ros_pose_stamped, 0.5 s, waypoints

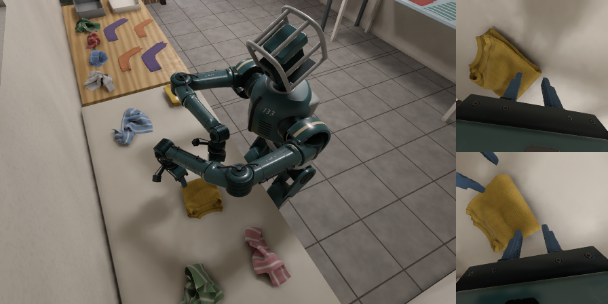R 362 38 929, 23 2 -97, -42 -90 -12, 40. L 496 38 932, -14 7 -99, 32 -94 -11, 40. Base. Camera 602 683 1879, -29 -57 -77, -90 44 1
right_pose: {position: {x: 0.3625, y: 0.0380, z: 0.9287}, orientation: {x: -0.969, y: 0.219, z: -0.113, w: 0.034}}
right_gripper: {position: 0.0404}
left_pose: {position: {x: 0.4956, y: 0.0378, z: 0.9317}, orientation: {x: -0.983, y: -0.165, z: 0.063, w: 0.045}}
left_gripper: {position: 0.0404}
base: {forward: 0.0000, left: 0.0000, turn_left: 0.000}

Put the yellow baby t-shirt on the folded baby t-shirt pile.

right_pose: {position: {x: 0.3645, y: 0.0382, z: 0.8870}, orientation: {x: -0.954, y: 0.272, z: -0.119, w: 0.041}}
left_pose: {position: {x: 0.4884, y: 0.0298, z: 0.8869}, orientation: {x: -0.972, y: -0.221, z: 0.065, w: 0.055}}
base: {forward: -0.0002, left: 0.0000, turn_left: 0.000}
